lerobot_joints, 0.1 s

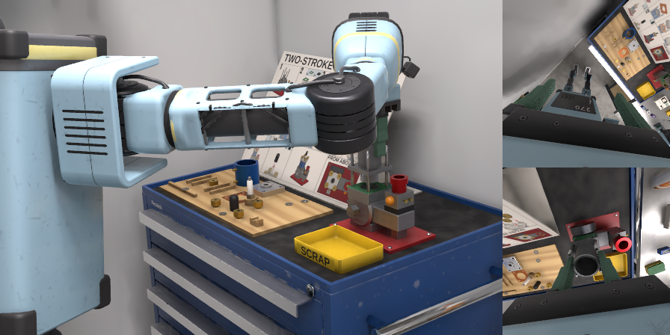R joints 99 86 -75 98 -88 103 -134, 365 -547 161, 0 1 -100, -56 -83 -1, 42. L joints 162 -2 -117 58 -25 105 -126, 361 -10 478, 0 0 -100, 0 -100 0, 110. Torso joints 507. Base. Camera -997 -889 558, 88 37 -29, 37 -93 -6
{"right_j1.pos": 99.0, "right_j2.pos": 85.9, "right_j3.pos": -75.3, "right_j4.pos": 97.8, "right_j5.pos": -87.8, "right_j6.pos": 103.4, "right_j7.pos": -133.5, "right_grip.pos": 39, "left_j1.pos": 162.5, "left_j2.pos": -1.8, "left_j3.pos": -116.6, "left_j4.pos": 58.3, "left_j5.pos": -24.9, "left_j6.pos": 105.4, "left_j7.pos": -126.3, "left_grip.pos": 100, "t1.pos": 507.4, "forward.pos": 0.0, "left.pos": 0.0, "turn_left.pos": 0.0}

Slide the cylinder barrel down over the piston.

{"right_j1.pos": 98.7, "right_j2.pos": 86.2, "right_j3.pos": -75.5, "right_j4.pos": 98.2, "right_j5.pos": -88.1, "right_j6.pos": 102.9, "right_j7.pos": -133.6, "right_grip.pos": 27, "left_j1.pos": 162.5, "left_j2.pos": -1.9, "left_j3.pos": -116.6, "left_j4.pos": 58.3, "left_j5.pos": -24.9, "left_j6.pos": 105.5, "left_j7.pos": -126.3, "left_grip.pos": 100, "t1.pos": 507.4, "forward.pos": 0.0, "left.pos": 0.0, "turn_left.pos": 0.0}
